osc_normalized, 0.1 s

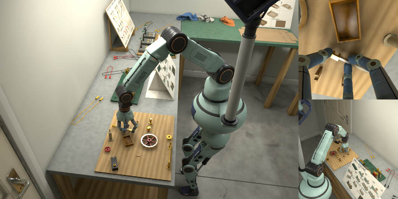R 479 264 893, 0 1 -100, 98 -19 0, 26, tips 0 -44 146, 8 4 146, -9 5 145. Base. Camera 266 1120 1853, 8 -76 -65, -99 -12 3

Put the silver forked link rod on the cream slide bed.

[0.060, -0.041, 0.073, -0.007, -0.006, 0.054, 0.84, 0.000, 0.000, 0.000, 0.000, 0.000, 0.000, 0.000, 0.000, 0.000, 0.000, 0.000, 0.000]
